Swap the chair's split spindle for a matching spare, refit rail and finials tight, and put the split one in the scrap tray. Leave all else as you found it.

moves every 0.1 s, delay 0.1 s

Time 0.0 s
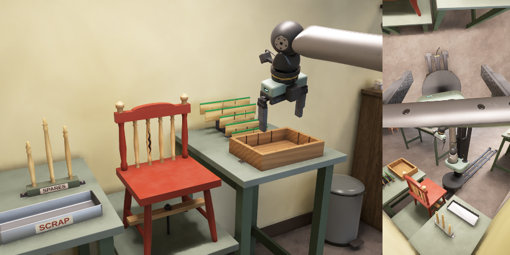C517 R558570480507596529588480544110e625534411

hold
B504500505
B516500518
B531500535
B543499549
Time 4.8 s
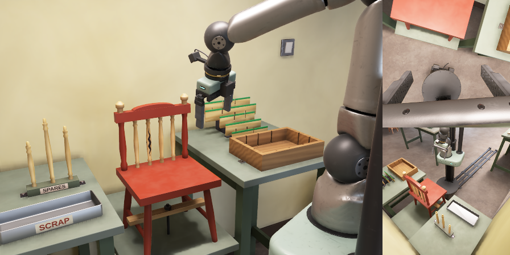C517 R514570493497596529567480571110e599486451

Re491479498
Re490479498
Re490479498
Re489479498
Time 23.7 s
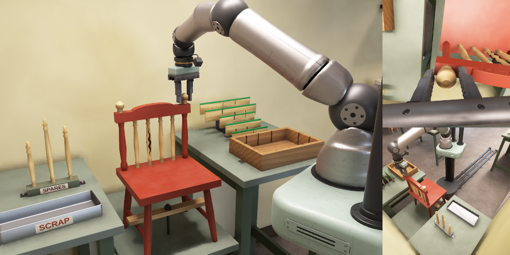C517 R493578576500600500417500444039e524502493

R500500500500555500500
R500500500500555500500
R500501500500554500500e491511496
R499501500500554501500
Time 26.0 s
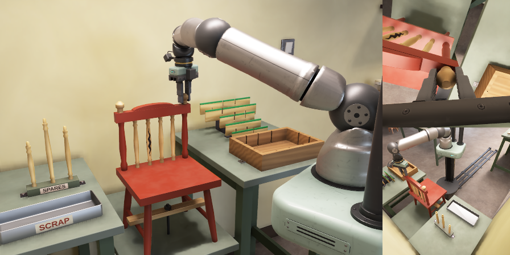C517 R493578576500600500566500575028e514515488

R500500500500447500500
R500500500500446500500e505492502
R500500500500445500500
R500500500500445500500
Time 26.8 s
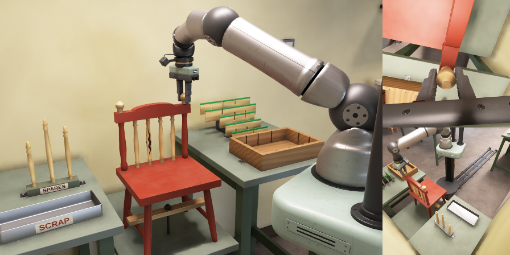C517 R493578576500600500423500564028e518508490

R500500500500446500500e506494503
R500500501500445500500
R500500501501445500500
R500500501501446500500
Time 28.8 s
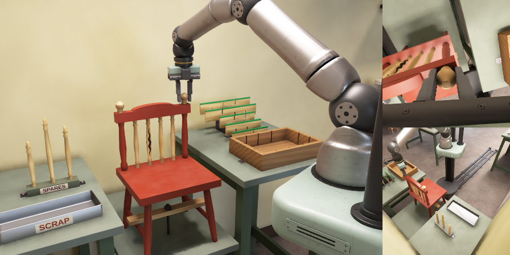C517 R493578576500600500595500531030e539495502

hold
R500500500500504500500
R500500500500523500500e494501495
R500500500500544500500
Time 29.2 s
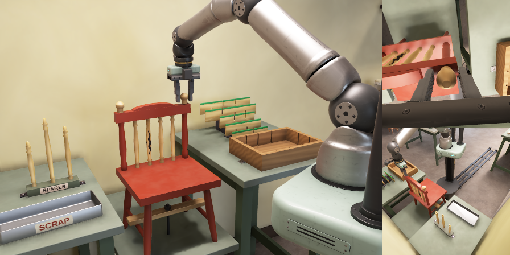C517 R493578576500600500592500539039e539495502

R500500500500553501500
R500500500500554501500
R500500500500554500500e488505492
R499500500500554500500
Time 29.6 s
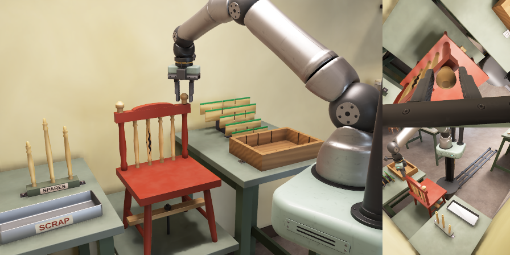C517 R493578576500600500594500465039e536496500

R500500500500555500500
R501500500500555500500
R500500499500554500500e489506493
R500500500500554500500
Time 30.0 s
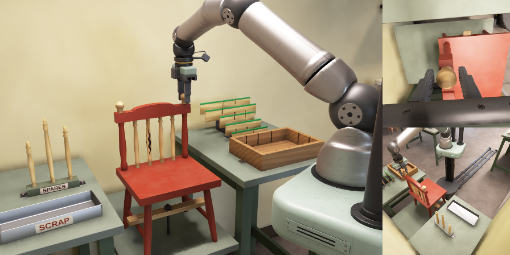C517 R493578576500600501537501407039e531498497

R500500500500554500500
R500500500499554501500
R500500500500554501500e489507495
R500501500500554500500
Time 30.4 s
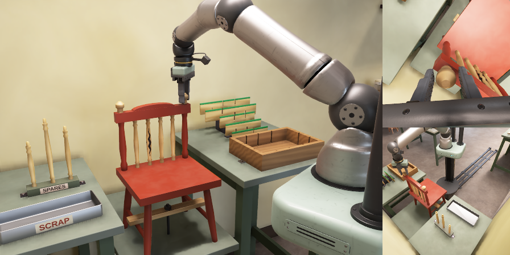C517 R493578576500600500456500410039e527500494

R499501499500554500500
R500500500500555500500
R500500500500555500500e491509496
R500500500500554500500
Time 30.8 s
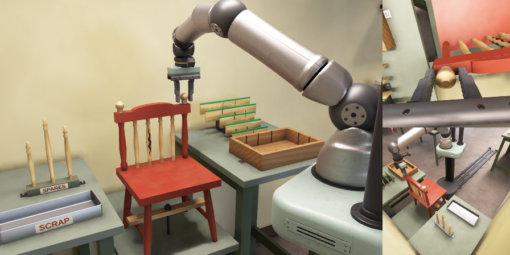C517 R493578576500600501404500472039e523504492

R500500500500554501500
R500500500500554501500e492508496
R500500500499554500500
R499500500500554500500
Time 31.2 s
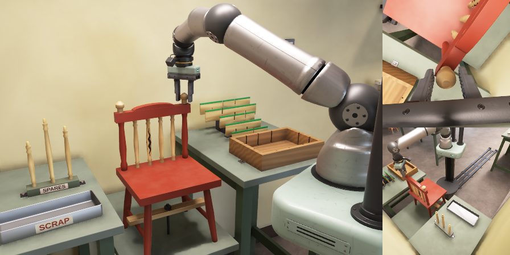C517 R493578576500600500415500552039e519507490

R500500500500554500500e493509496
R501501500500555500500
R500501501500555500500
R500500500500554500500e493511497
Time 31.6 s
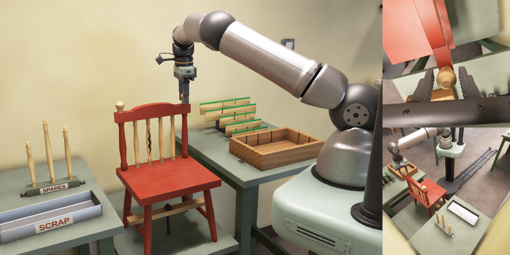C517 R493578576500600500482500598039e516511489

R500499500500554501500
R500500500500551500500
R501500500500531500500
R500501500500510500500
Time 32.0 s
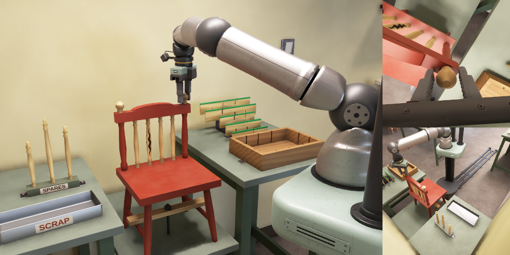C517 R493578576500600500559500581039e514515488

R500500500
R500500500500500500461
hold
hold
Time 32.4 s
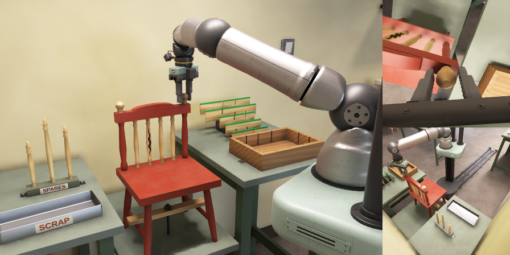C517 R493578576500600500566500575034e514515488

hold
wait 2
R500500500500477500500
R500500500500453500500e503495501
R500500500500446500500
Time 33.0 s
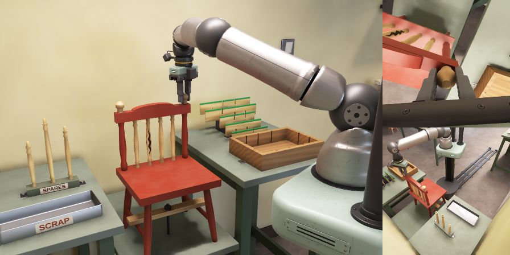C517 R493578576500600500562500578028e514514488

R500500500500446500500
R500500500501446500500
R500500500501446500500e504493501
R500500500501445500500
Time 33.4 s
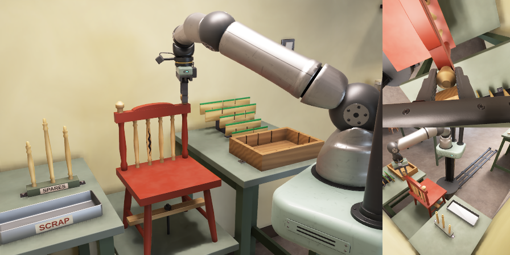C517 R493578576500600500475500597028e517511489

R500500500501445500500
R500500500500446500500
R500500500500446500500e506493503
R500500500500446500500
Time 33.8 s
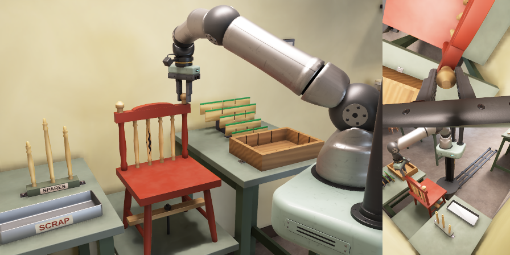C517 R493578576500600500412500547028e519507490

R500500500500446500500
R500500500500445500500
R499500500500445500500e507493504
R499500500500446500500
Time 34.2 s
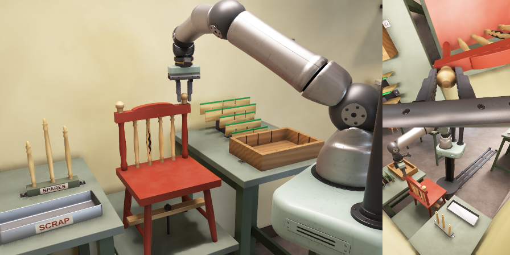C517 R493578576500600500406500466028e523503492

R499500500500446500500
R499500500500446500500
R499500500500446500500e508495504
R499500500500445500500
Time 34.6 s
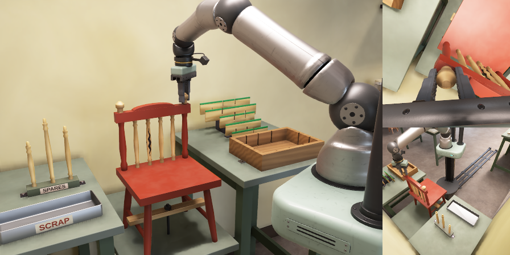C517 R493578576500600500453500412028e527500494

R499500500500445500500
R499500500500446500500
R499500500500446500500e508496505
R499500500500446500500
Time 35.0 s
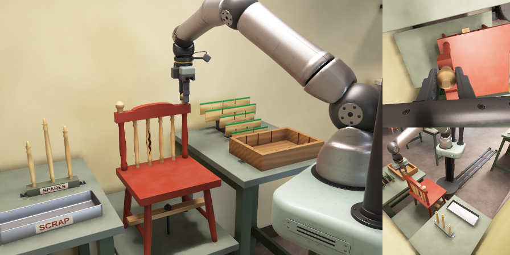C517 R493578576500600500534500406028e531498497

R499500500500446500500
R499500500500445500500
R500499500500445500500
R500499500500446500500e508497505
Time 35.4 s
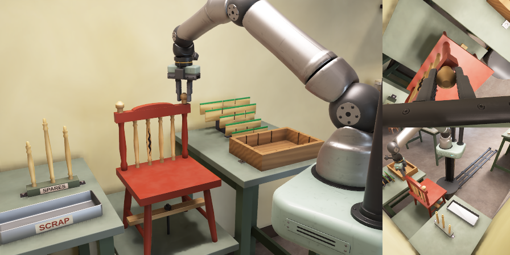C517 R493578576500600500596500472028e536496500

R500499500500450500511
R500499500500469500500
R500500500500489500500
hold
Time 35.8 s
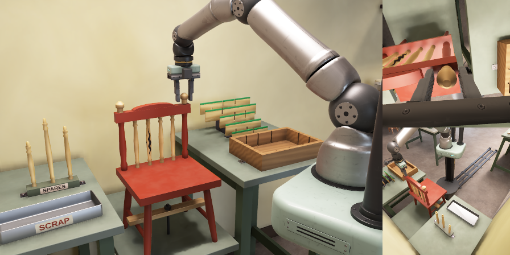C517 R493578576500600500592500538039e539495502

R500500500500504500500
R501500501500524500500
R500500500500544500500
R500500500500553500500
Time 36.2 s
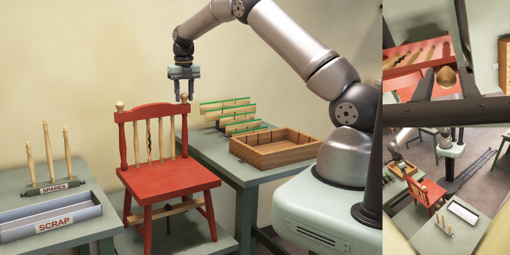C517 R493578576500600500597500525039e538495502

R500500500500554500500e488504492
R500501500500554500500
R499501499500554500500
R501500500500555500500
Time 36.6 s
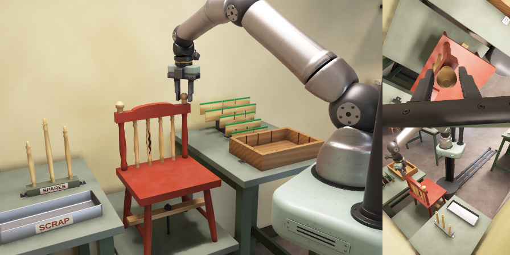C517 R493578576500600500585500447039e534497498

R501500500500555500500
R500500500500554500500e489506493
R500500500500554500500
R499500500500554500500
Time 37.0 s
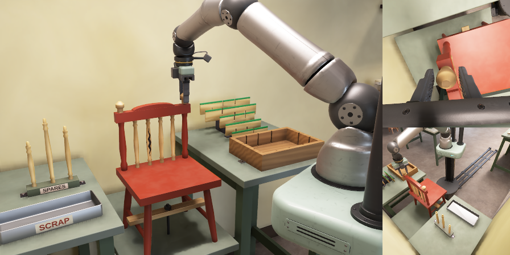C517 R493578576500600500517500401039e530498496

R500500500500554500500
R500500500500554500500e490508494
R500500500500554501500
R500500500500554501500
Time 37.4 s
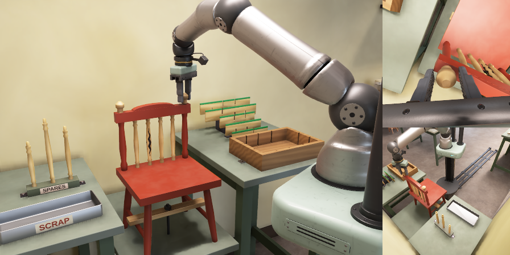C517 R493578576500600500439501421039e526501493

R500500500500555500500e490508495
R499501500499555500500
R499500500500554500500
R502500501500554500500e492509495
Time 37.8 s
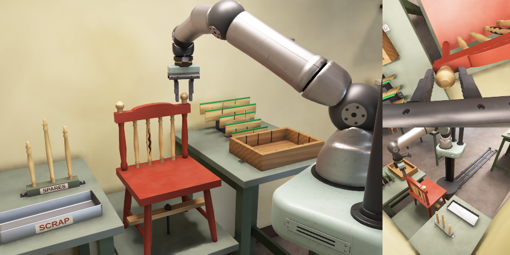C517 R492578576500600500400500493039e522505491

R500500499500554501500
R500501499500554500500
R500500500500554500500
R499500500500555500500e492510497
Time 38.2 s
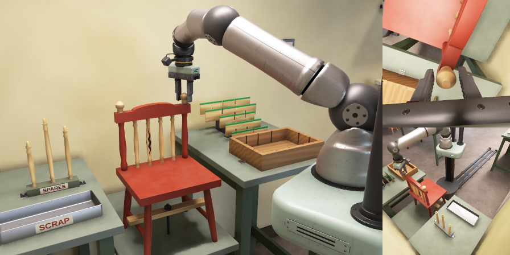C517 R493578576500600500421500561039e518508490

R500500500500555500500
R500500500500554500500
R501500500500554501500e494510497
R500500500500554501500
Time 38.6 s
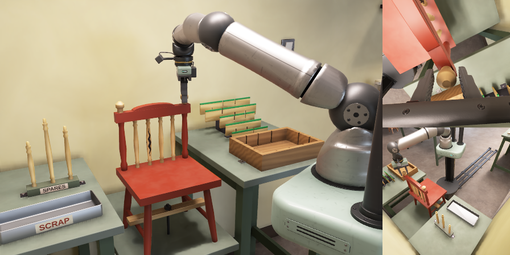C517 R493578576500600500503500600039e516512489

R500501500500550500500
R500500501500531500500
R500500500500511500500
R500500500
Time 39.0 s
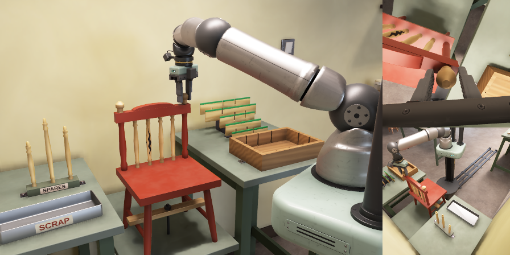C517 R493578576500600500565500576039e514515488

R500500500500500500461
hold
hold
hold
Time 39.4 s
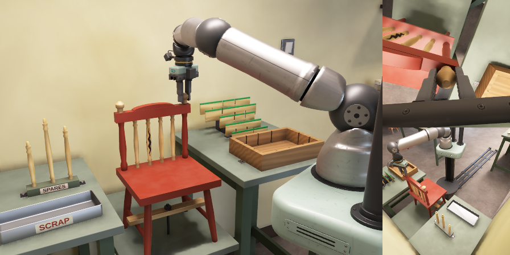C517 R493578576500600500566500575028e514515488

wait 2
R500500500500478500500
R500500500500457500500e502496501
R500500500500450500500
R500500500500450499500
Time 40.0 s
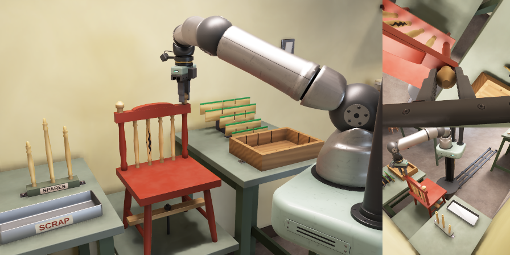C517 R493578576500600500547500588028e514514488

R500500500501450500500
R500500500501450500500
R500500500501450500500e504494501
R500500500501450500500
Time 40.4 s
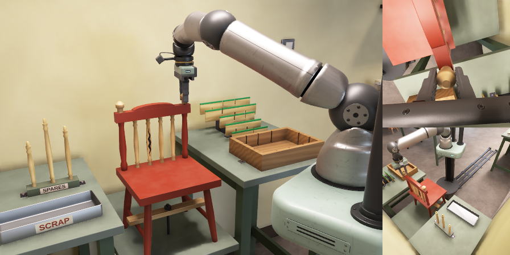C517 R493578576500600500464500593028e517510489

R500500500501450500500
R500500500500450500500
R500500500500450500500e506493503
R500500500500450500500
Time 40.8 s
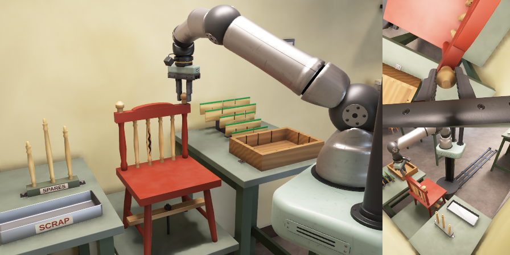C517 R493578576500600500409500542028e520507491

R500500500500450500500
R500500500500449500500
R499500500500449500500e506494503
R499500500500450500500
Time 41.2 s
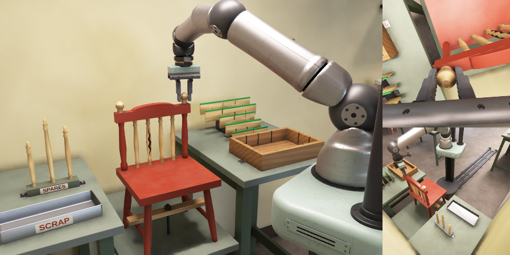C517 R493578576500600500403500476028e523503492

R499500500500450500500
R499500500500450500500
R499500500500450500500e507495504
R499500500500450500500
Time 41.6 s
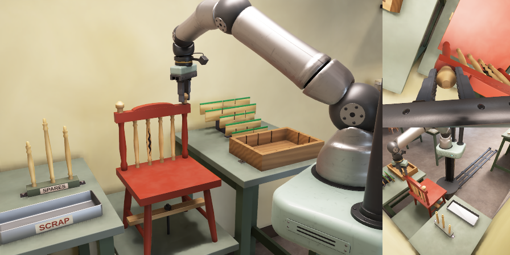C517 R493578576500600500455500410028e527500494

R499499500500450500500
R499499500500450500500
R500500500500450500500e508496504
R500499500500453500500
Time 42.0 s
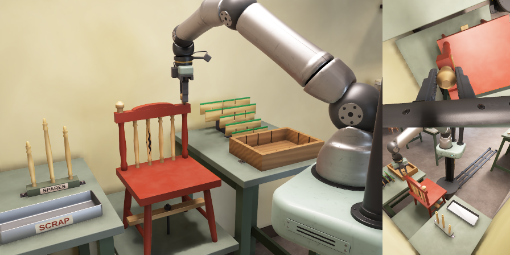C517 R493577576500600500521500402028e531498496

R500497500500471500500
R500494500
R500493500
R500493500500500500500
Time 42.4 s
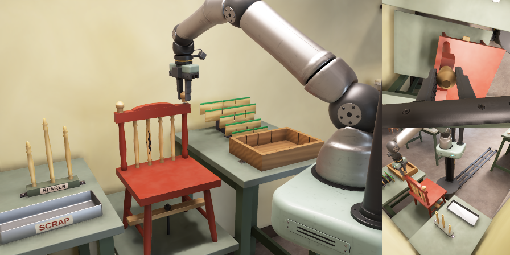C517 R493576576500600500569500427028e533497498

R500495500
hold
hold
hold
R500497497500502500500
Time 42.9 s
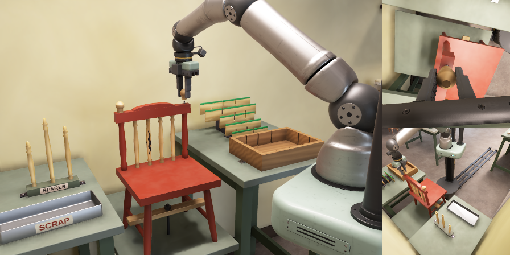C517 R493574576500600500569500427028e533496497

R501493491500504500500
R502494478500511500500
R502498465500518500500
R502502455500523500500
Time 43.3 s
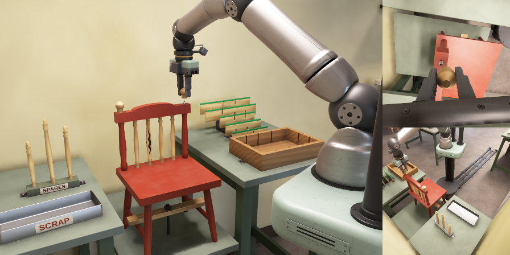C517 R493572571500600500562500422028e534492493

R503506454500526500500e498478461
R503520462500527500500
R501535473499526499500
R501544487499523499500
